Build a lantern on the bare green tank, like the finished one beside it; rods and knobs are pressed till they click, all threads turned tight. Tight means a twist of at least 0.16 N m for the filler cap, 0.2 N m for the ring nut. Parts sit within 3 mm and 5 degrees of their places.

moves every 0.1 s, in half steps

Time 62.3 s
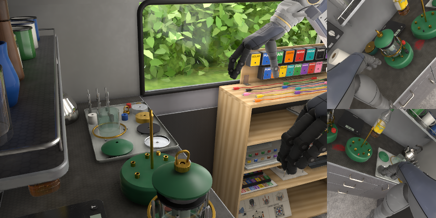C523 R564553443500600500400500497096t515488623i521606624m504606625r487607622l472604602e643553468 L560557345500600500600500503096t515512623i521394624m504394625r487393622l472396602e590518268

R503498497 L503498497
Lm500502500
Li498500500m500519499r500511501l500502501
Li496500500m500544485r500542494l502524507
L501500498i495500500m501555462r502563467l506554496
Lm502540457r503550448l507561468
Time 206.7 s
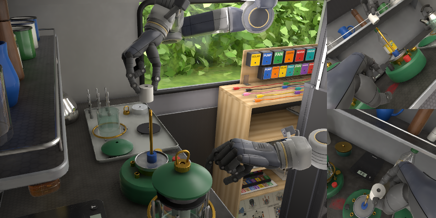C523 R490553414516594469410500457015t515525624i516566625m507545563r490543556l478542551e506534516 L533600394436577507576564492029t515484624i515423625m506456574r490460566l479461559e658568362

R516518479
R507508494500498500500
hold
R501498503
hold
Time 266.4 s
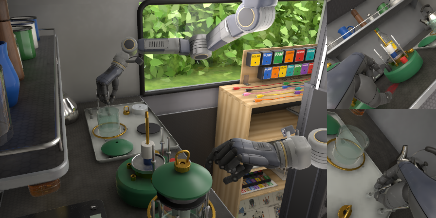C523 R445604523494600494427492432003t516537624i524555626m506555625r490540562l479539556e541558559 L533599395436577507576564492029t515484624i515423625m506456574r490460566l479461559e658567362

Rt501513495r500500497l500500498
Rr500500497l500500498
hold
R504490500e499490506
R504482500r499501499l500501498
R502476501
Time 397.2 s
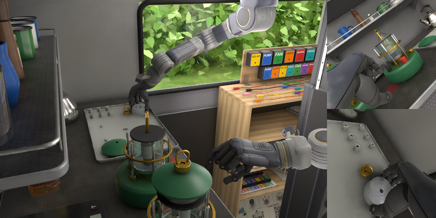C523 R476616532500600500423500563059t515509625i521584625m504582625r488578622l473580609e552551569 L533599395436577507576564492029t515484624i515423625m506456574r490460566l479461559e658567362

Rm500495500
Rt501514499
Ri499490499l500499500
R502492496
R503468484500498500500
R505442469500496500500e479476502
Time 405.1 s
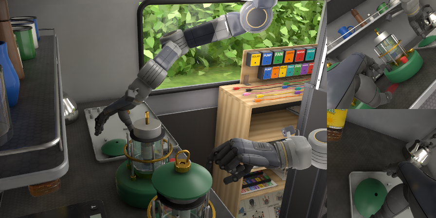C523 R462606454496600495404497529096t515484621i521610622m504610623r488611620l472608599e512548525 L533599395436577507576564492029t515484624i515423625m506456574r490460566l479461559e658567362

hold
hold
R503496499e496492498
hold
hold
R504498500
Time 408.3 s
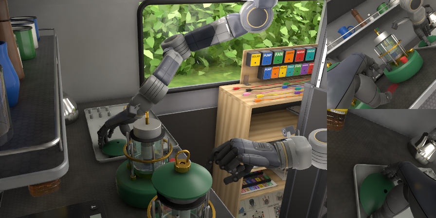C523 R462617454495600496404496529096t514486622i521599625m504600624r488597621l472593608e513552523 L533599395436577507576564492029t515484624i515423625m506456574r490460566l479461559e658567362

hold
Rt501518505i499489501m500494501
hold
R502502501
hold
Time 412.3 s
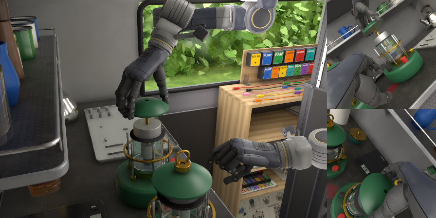C523 R490562407501600497426498433096t515486622i521599624m504600625r487596621l472591608e504524505 L533599395436577507576564492029t515484624i515423625m506456574r490460566l479461559e658567361

hold
R501500503
Rm500495500r501500500
hold
R501498503
hold
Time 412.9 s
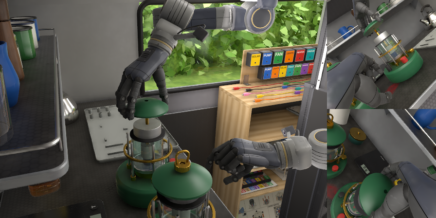C523 R490562407501600497426498433096t514486622i521598625m504600625r489597622l472591608e504525505 L533599395436577507576564492029t515484624i515423625m506456574r490460566l479461559e658567361

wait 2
R501500503
R501504503t501518504i499489501r499499500
R504508502
R504510502
R502516501
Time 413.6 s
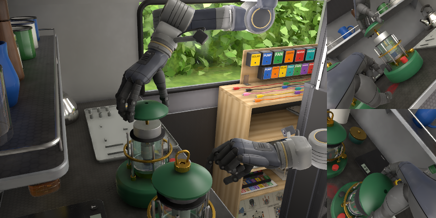C523 R490564407501600497426498433096t515486622i521599624m504600625r488597622l472591608e504526505 L533599395436577507576564492029t515484624i515423625m506456574r490460566l479461559e658567361

R501524503
R501530503e501512507
R501526503
R502518501
R504512502
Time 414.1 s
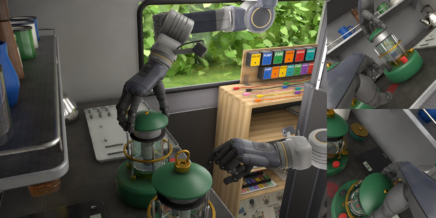C523 R490571407501600497426498433096t515486622i521599624m504600625r488597622l472591608e505529506 L533599395436577507576564492029t515484624i515423625m506456574r490460566l479461559e658567362

R502506501
R501502503
hold
hold
hold
R502498501498498499500t500509502i500494501m500497500
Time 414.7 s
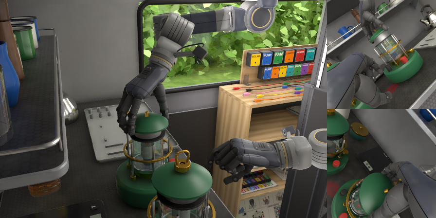C523 R490572407501600496426498433096t515486622i521599624m504600625r488597622l472591608e505530506 L533599395436577507576564492029t515484624i515423625m506456574r490460566l479461559e658567362

R502498501498496499500t500501500i500500501m500500501r500500501
R501498503500498500500t500499499i500502500m500502500r500502500l500501499
R501496503500502500500t500498499i500503500m500503500r500503500l500503499
R502490501t500496498i500503500m500504500r500504500l500504498
R502484501t500494496i500508498m500509498r500511498l500508497
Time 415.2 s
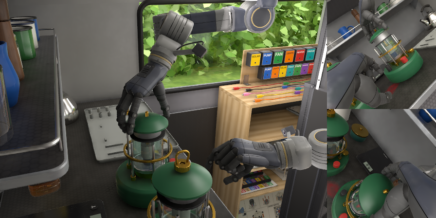C523 R490571407501600496426498433096t515482620i521604624m504605625r488601622l472594607e505529506 L533599395436577507576564492029t515484624i515423625m506456574r490460566l479461559e658567362

R502476501t500497498i500508497m500507498r500511497l500512494
R502468501t501501500l500511494
R502464501t500504502i500502499
R503464503t500503502r500501500l500504497e498476499
R501476503
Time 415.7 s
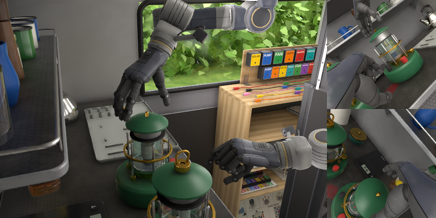C523 R490563407501600496426498433096t515483621i521611622m504611623r487611619l473603603e504525505 L533599395436577507576564492029t515484624i515423625m506456574r490460566l479461559e658567362

Ri500499500
R502498501
Rl499504498
hold
Rr500498500
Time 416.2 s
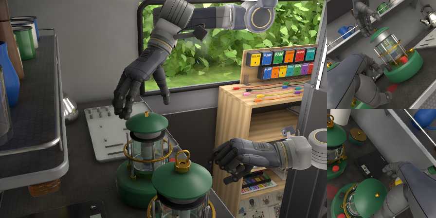C523 R490562407501600496426498433096t515484621i521609622m504611623r487611620l472607601e504524505 L533599395436577507576564492029t515484624i515423625m506456574r490460566l479461559e658567362

Rt500502501i501499502m501498501r500478502l500496502
Rt500503502i502497503m502497502r501445488l502466506
Rt500504502i502496502m502496502r502437463l506437486
Rr502457448l506442460
Rr501484461l502471457
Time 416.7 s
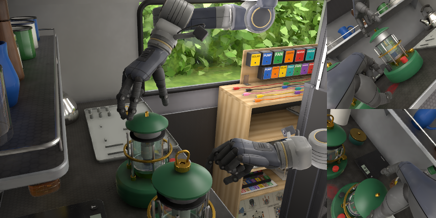C523 R490562407501600496426498433096t515488623i523602625m506607625r489541577l478539577e504524505 L533599395436577507576564492029t515484624i515423625m506456574r490460566l479461559e658567362

Ri501503499r501498482l502494475
Rl501500492
R501496507t500508501i501498500m500496500r500500498l501500496
R497484530t500511501i500489500m500488500r500500499
R492474556t500513501m500488500
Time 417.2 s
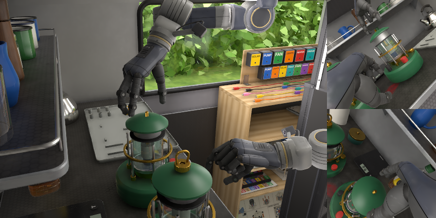C523 R489560411501600496426498433084t515497624i524594627m506598625r490540566l479539560e504524508 L533600394436577507576564492029t515484624i515423625m506456574r490460566l479461559e658567362

R486482584t500512500i500493499m500488500
R481496604t500512500i500492499m500488500e516508595
R478512611502500501500t500513500i500489500m500488500e525516604
R477520613502498501500t500513500i500489500m500488500e535524602
R476526610t500511500i500488500m501488500e544530597
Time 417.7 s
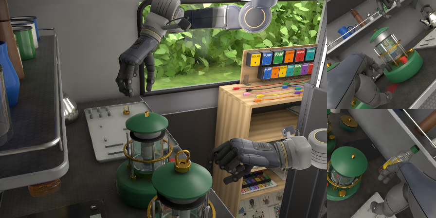C523 R483562440500600496427498432049t515516624i524580626m506580625r490540566l479539560e510528534 L533599395436577507576564492029t515484624i515423625m506456574r490460566l479461559e658567362

R477530608503498499500t500499500i500499500m500499500e550530589
R478534606t500504499i500497499m500498499r500500498l500500498e556532580
R478536606t500503500i500495500m500496500r500501500l500500499e561532574
R476538606502498501500t500504500i500495500m500495500r500500501e564532567
R477540604t500502500i500496500m500496500r500500501l500500501e563530555
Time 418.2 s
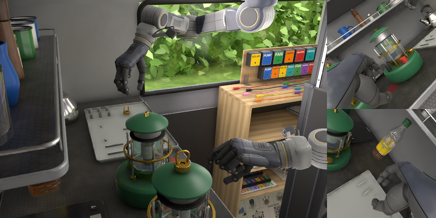C523 R476571467500600497428498431037t515521624i524573625m506574625r490540566l478539559e526537557 L533599395436577507576564492029t515484624i515423625m506456574r490460566l479461559e658567362

R477542604503498499500t500504500e562530546
R477544604t500501500i500499500m500499500e561528539
R478546602t500503500i500498500m500498500r500500499l501500500e557526530
R478548600502498501500t500499500i500500501m500500501r500500499e553526524
R479550598i500501500r499500500e545526516
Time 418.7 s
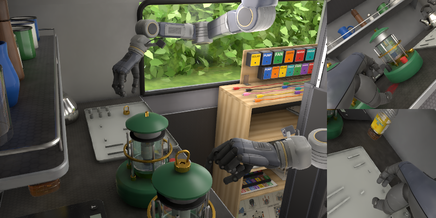C523 R469584495501600499428500430032t515523624i523571625m506571625r490540566l479539560e543545567 L533599395436577507576564492029t515484624i515423625m506456574r490460566l479461559e658567362

R480552596502498501500i500501500m500501500r500500501e541524512
R482552593
R483552585502498501500
R488548569
R492542556
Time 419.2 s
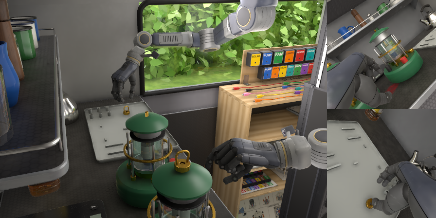C523 R463600521501600499430500429035t515522624i524572625m506572625r490540566l479539560e552552568 L533599395436577507576564492029t515484624i515423625m506456574r490460566l479461559e658567362

R496536542502500501500
R498528528
R500514513
hold
R503498499
hold
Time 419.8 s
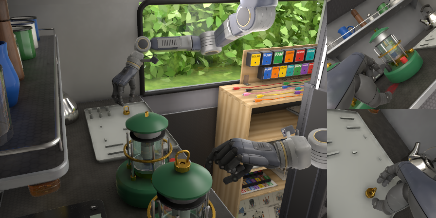C523 R463605527500600500430500429035t515522624i524572625m506572625r490540566l479539560e553555567 L533599395436577507576564492029t515484624i515423625m506456574r490460566l479461559e658567362

hold
hold
hold
R503498497e498492504
hold
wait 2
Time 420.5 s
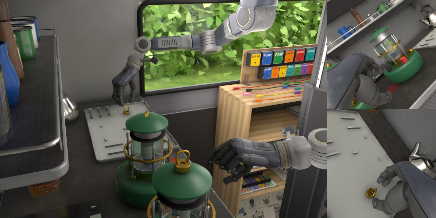C523 R463605526500600500430500429035t515522624i524572625m506572625r490540566l479539560e553554568 L533599395436577507576564492029t515484624i515423625m506456574r490460566l479461559e658567362

R503522499
R501544498
R501546498
R502536501
R504522500
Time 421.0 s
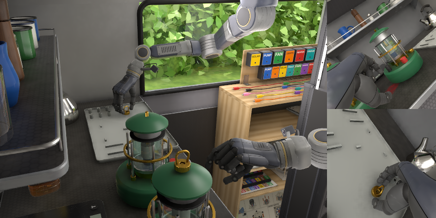C523 R463615526500600500430500429035t515522624i524572625m506572625r490540566l479539560e553559565 L533599395436577507576564492029t515484624i515423625m506456574r490460566l479461559e658567362

R503510499
R502504501
hold
R503498499
hold
Rt500504500i500496500m500496500
Rt500505500i500495500m500495500
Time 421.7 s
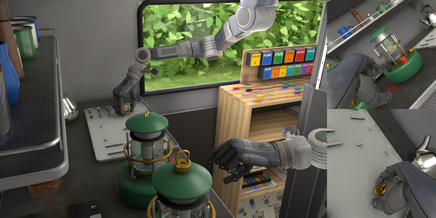C523 R463617526500600500429500429033t515523624i524571625m506571625r490540566l479539560e554560565 L533599395436577507576564492029t515484624i515423625m506456574r490460566l479461559e658567362

Ri500495500m500495500
Rt500504500i500495500m500495500
Rt500504500i500495500m500495500
Rt500504500i500495500m500495500
Rt500501500i500499500m500499500
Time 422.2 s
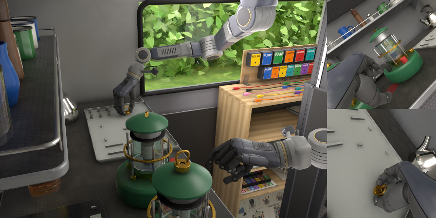C523 R463617526500600500429500429021t515528625i524564626m506564626r490540566l479539560e554560565 L533599395436577507576564492029t515484624i515423625m506456574r490460566l479461559e658567362

Rt500507498i500497499m500498499r500500499l500500499
Rt501514496i499494498m500495497r500500497l500500497
Rt501518494i499492497m500492496l501500497
Rt501516495r500500497
Rt501517495i498490497m500492497r500500497l501501497
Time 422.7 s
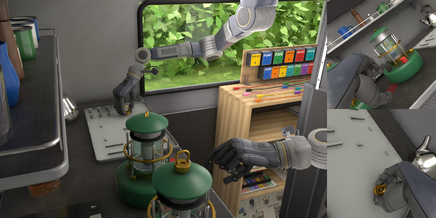C523 R463617526500600500430500429019t515530624i524564625m506563625r490540563l479539556e554560565 L533599395436577507576564492029t515484624i515423625m506456574r490460566l479461559e658567362

Rt501514496i498491498m499493498r500500497
Rt501511497i499493498m499494498r500500497l500500498
Rr500500497l500500498
R502494496l500500498 L501494503t500504500i500496500
R506476478r500501497l500501498 L497472521t500508500i500492500
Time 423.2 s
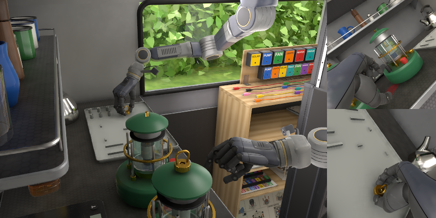C523 R463616525500600500429500429019t515529624i524563625m506563625r490540559l479540553e554559565 L532598396436577507576564492032t515485624i515421625m506456574r490460566l479461559e658567361

R508454458500496500500e490478508 L491450540496498498500i500493500
R511446441502484501500e479474508 L478444554486492492500e398462440
R514446432500472500500r499501499l500501499e470476499 L468448560474488484500e360484460
R514450427498466499500t502514497i499492498e465478495 L467456562468488479500e349516499
R515452428500464500500t502515496i498491498m500493498r499501499 L465464561465488480500e351542537
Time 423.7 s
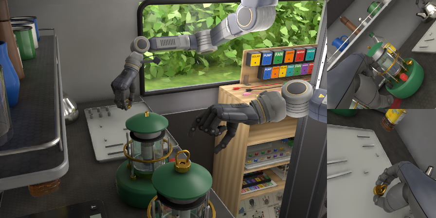C523 R466602507500600500447500415019t515529624i524563625m506563625r490541556l478541551e548553565 L525585410447584486585552487040t515491624i515415625m506456574r490460566l479461559e628562351

R517454429500462500500t502517495i498491497m500492497r500502499 L465472561465488480500e353550567
R520454428500462500500 L463480558465490480500e354526574
R520456428500462500500i499490497 L459486556463492481500e353490571
R520456423498460499500 L451492554460494482500e360466575
R520452413498456499500 L439506556456496482500e371454584
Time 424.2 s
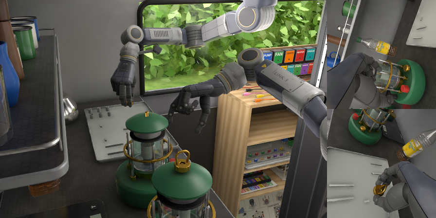C523 R470591489500600500478500402018t515530624i524563625m506563625r490543556l478541551e535547560 L514581423464582456593530480040t515491624i515415625m506456574r490460566l479461559e588564370

R523448403500452500500 L430524552451498482500e392452591
R525446397500450500500 L432546533447500480500e422462583
R528448396500448500500 L443566509451504482500e451476568
R528448396500448500500 L458572490464504488500
R526448395500448500500 L472568479478504494500
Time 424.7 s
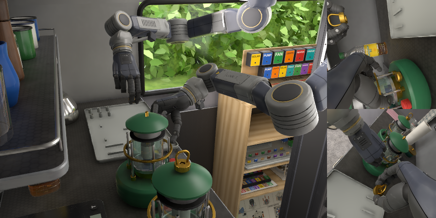C523 R477575458500600501532501405018t515530624i524563625m506563625r490543556l478541551e516538542 L496596427478559422596501474040t515491624i515415625m506456574r490460566l479461559e568556390

R529452394498450499500e446464398 L487558481492504498500
R529454394498450499500e454460389 L497544488
R528456396500448500500e464462376 L501530494
R527456398500450500500e476462366 L503520499
R526460400500452500500e491458362 L502514501
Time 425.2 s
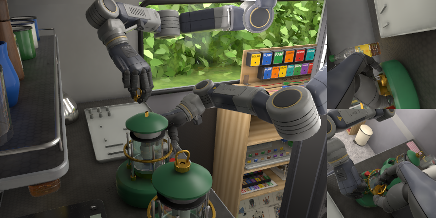C523 R484563429501600500573500432018t515530624i524563625m506563625r490543556l478541551e505528509 L494605425477557421596500472041t514492624i515415625m506456574r490460566l479461559e570559391

R525468406499456502500e503458363 L503514499
R522476418499464502500 Lt502499500
R518484431500474500500 Lt504499500
R513498449500486500500t501512497i498493498m500496499
R510506465499494502500 Lt506499501i503500501
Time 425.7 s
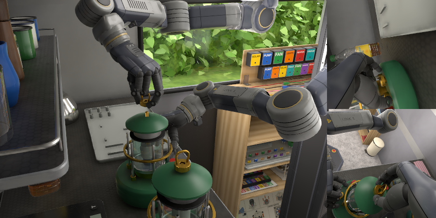C523 R489559411501600500588500453019t515529624i524563626m506563625r490543556l478541551e509520479 L495606425477557421596501472041t511492624i513415625m506456574r490460566l479461559e570560392

R505506485m500495498
Lt507499501i504499501
Lt507499500
Lt504495500i502506500r500500499
Lt504486499i503515499m500500497r500500497l500500498
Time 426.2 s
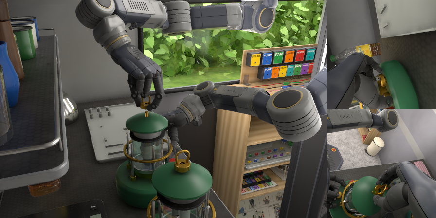C523 R489560409500600500589500453019t515529624i523564626m506563625r490543556l478541551e510520476 L494605425476557421596501472040t512491624i514416625m506456574r490460566l479461559e570560392

Lt504477498i503523497
Lt504483498i503517498m500500497r500500497l501500497
R502500501 Lt503495500i502506500m500500497r500500497
Lt503504501i502497501m500500497l501499498
Lt502508501i501495501m500500497r500500497l500500498
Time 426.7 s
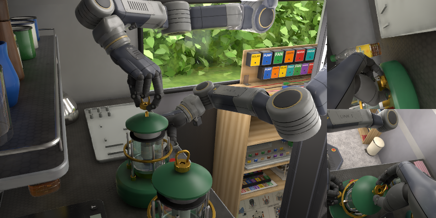C523 R489560409500600500588500453019t515529624i523564626m506563625r490543556l478541551e510520476 L494605425476557421596501472018t513475623i514428625m506456569r490460561l479460556e570560392

Lt502510501i501493501m500500497l500500498
Lt503509501i501492501m500499498r500499498l500499498
R503500499501500498500 Lt503507501i501491501m500499500r500499500l500499500
R505500498502500496500 Lm500500502r500499501l500500501
R507506499 Lt503505500i501493500m500501503r500500503l500501502
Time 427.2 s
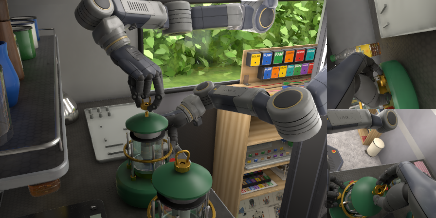C523 R490560408501600501589499453019t515529624i523564626m506563625r490543556l478541551e511520475 L494606425476557421596501472031t512485624i513423625m506456568r490459560l479460554e570560392

R504512500 Lm500501503l500501502
R502514501 Lm500500503r500500502l500500502
R502510501 Lr500500502
R502508501 Lm500500502l501500501
Ll501500501
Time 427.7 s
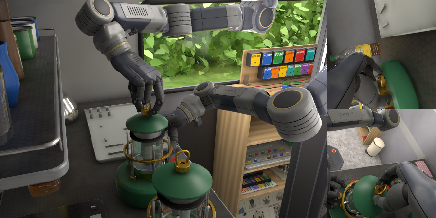C523 R490563408501600501588499453019t515529624i523563626m506563625r490543556l478541551e511521476 L494606425477557421596501472034t512487624i513421625m506456571r490459563l479460557e570560392

R502502501500518500500 Li502496501
R502502501502546501500e475514568
R504500502500562500500 Li502496501r500500501
R504500502498576499500m500496499 Lm500500501
R502500501500592500500 Ll500501501
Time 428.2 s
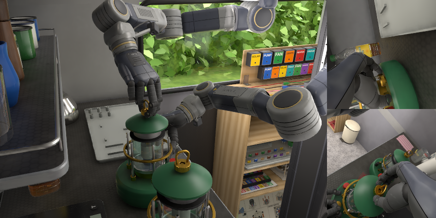C523 R490564409501600501559500419019t515529624i523563625m506563625r490543556l478541551e505526494 L494606425477557421596501472034t512488624i513420625m506457572r491459564l479460558e570560392

R502500501500598500500t502515496m500495498e493498592
R503500499498594499500t503516495i499492497m500493497 Lt504502500
R503500499498588499500t503518494i499491497m500492497
R503500499500584500500e501452527
R503500499500582500500t503517495e501452507
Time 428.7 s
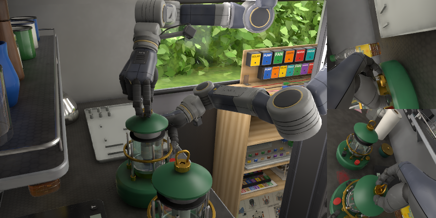C523 R490564409501600500469500405018t515530624i524563625m506563625r490543556l478541551e504520512 L494606425477557421596501472035t512489624i513420625m506457573r491459565l479461558e570560392

R503500499500582500500i498490497
R503498499500582500500
R503500497500586500500
R503500497500594500500
R503500499500602500500e510476406
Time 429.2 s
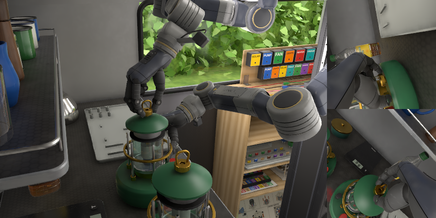C523 R490564409500600499408499460018t515530624i524563625m506563625r490543556l478541551e505510501 L494606425477557421596501472035t512489624i513420625m506457573r491459565l479461558e570560392

R501500498500606500500
R501498498502606501500e524498394
R501498498502606501500
R501498498500598500500
R502500501500562500500e524508443
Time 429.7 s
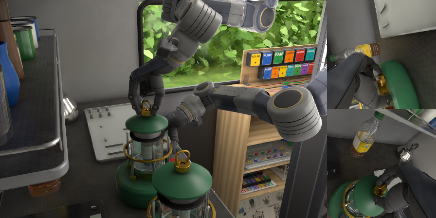C523 R490564408498600500414498550019t515529624i524563625m506563626r490543556l478541551e512511474 L494606425476557421596501472035t512488624i513420625m506457573r491459565l479461558e570560392

hold
R502498501501504498500
hold
hold
R502500501500498500500t503513496i499493498m500494497 L504512500
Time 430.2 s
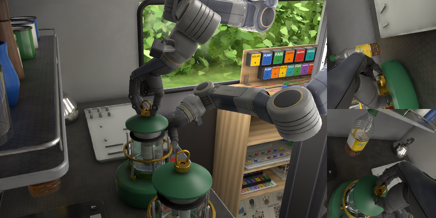C523 R490564408499600500416499554019t515529624i524563625m506563625r490543556l478541551e513510471 L494606425477557421596501472035t512488624i513420625m506457573r491459565l479461558e570560392

R502500501500492500500t501504499i500498499m500498499 L503514499
R504500500500474500500t500499500i500501500m500501500 L503516499
R504500500500454500500t499498500i500502500m500502500 L503518499
R502500501501428498500t499496500i499502500m500503500e476488566 L503520499
R502502501501406498500i500502500m500503500 L504522500
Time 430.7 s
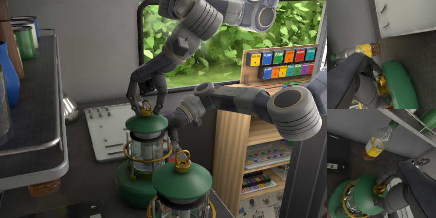C523 R491564409499600500402499521024t515527624i524568626m507566626r490543556l478541551e510509481 L494606425476556421596502472036t511489623i513420625m506457573r491459565l479461558e570560392

R500502500499398497500m500502500e475500598
R500502500499398497500i500500499m500501500 L503522499
R499500502501398498500e487520595
R499500502501398498500e495514583
R498500499498406499500
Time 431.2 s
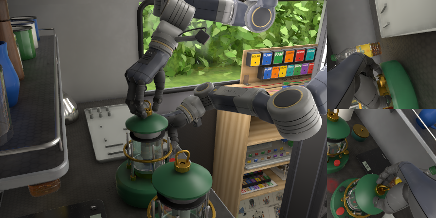C523 R491564409500600501435500424029t515525624i524568625m506570626r490543556l478541551e505511506 L494606425476556421596502473036t511489623i513420625m506457573r491459565l479461558e570560392

R498500499498416499500m500498499e499536541
R497500501501420498500
R496500498501420498500
R498502499500420500500
R498502499500416500500e500534462
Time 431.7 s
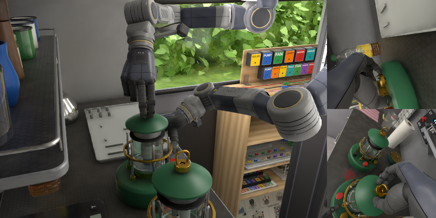C523 R491564409501600501507501400028t515525624i524568625m506568625r490543556l478541551e504523509 L494606425476556421596502473036t511489623i513420625m506457573r491459565l479461558e570561392

R498502499500410500500m500501500r500499502l500499501
R499502497500406500500l500499502
R499500497500404500500r500497504l501498505
R498500499500412500500r500499505e517470391
R498500499499428502500m500499500r500499504
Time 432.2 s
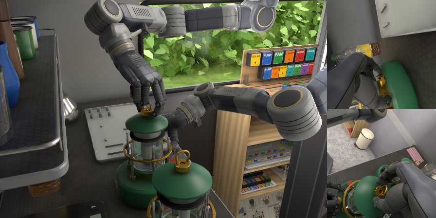C523 R490564409501600501576500435028t515525624i524568625m506569625r490540560l479539555e507524486 L494606425476556421596502473036t511489623i513421625m506457573r491459565l479461558e570560392

R498498499499450502500l500500502
R499500502502476501500r500500502l500500502
Rr500500502
Rr500500502l500500502
Rr500500502
Rr500500502
